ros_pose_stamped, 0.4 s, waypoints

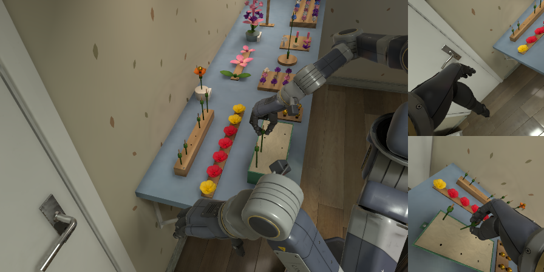R 439 -48 162, 0 0 -100, 97 25 0, 8, tips 14 34 125, 24 56 126, 6 58 125, -10 41 65, -21 39 58. L 334 422 303, 0 0 -100, -100 0 0, 96, tips 15 12 123, 21 -106 124, 4 -106 125, -13 -107 122, -28 -104 102. Base. Camera 148 676 872, 43 -59 -69, -84 -54 -6
right_pose: {position: {x: 0.4390, y: -0.0476, z: 0.1617}, orientation: {x: -0.612, y: -0.791, z: 0.000, w: 0.001}}
right_gripper: {position: 0.0077}
right_thumb: {thumb_x: 0.0143, thumb_y: 0.0343, thumb_z: 0.1246}
right_index: {index_x: 0.0240, index_y: 0.0562, index_z: 0.1261}
right_middle: {middle_x: 0.0061, middle_y: 0.0578, middle_z: 0.1248}
right_ring: {ring_x: -0.0098, ring_y: 0.0406, ring_z: 0.0647}
right_little: {little_x: -0.0213, little_y: 0.0394, little_z: 0.0584}
left_pose: {position: {x: 0.3343, y: 0.4217, z: 0.3028}, orientation: {x: 0.707, y: -0.707, z: -0.001, w: 0.001}}
left_gripper: {position: 0.0960}
left_thumb: {thumb_x: 0.0150, thumb_y: 0.0120, thumb_z: 0.1231}
left_index: {index_x: 0.0211, index_y: -0.1057, index_z: 0.1242}
left_middle: {middle_x: 0.0040, middle_y: -0.1062, middle_z: 0.1253}
left_ring: {ring_x: -0.0125, ring_y: -0.1069, ring_z: 0.1215}
left_little: {little_x: -0.0281, little_y: -0.1044, little_z: 0.1022}
base: {forward: 0.0000, left: 0.0000, turn_left: 0.000}

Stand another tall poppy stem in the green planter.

right_pose: {position: {x: 0.4386, y: -0.0486, z: 0.1572}, orientation: {x: -0.612, y: -0.791, z: 0.000, w: 0.001}}
right_gripper: {position: 0.0109}
right_thumb: {thumb_x: 0.0143, thumb_y: 0.0323, thumb_z: 0.1246}
right_index: {index_x: 0.0243, index_y: 0.0586, index_z: 0.1260}
right_middle: {middle_x: 0.0061, middle_y: 0.0599, middle_z: 0.1248}
right_ring: {ring_x: -0.0099, ring_y: 0.0408, ring_z: 0.0652}
right_little: {little_x: -0.0211, little_y: 0.0393, little_z: 0.0583}
left_pose: {position: {x: 0.3342, y: 0.4217, z: 0.3030}, orientation: {x: 0.707, y: -0.707, z: 0.000, w: 0.001}}
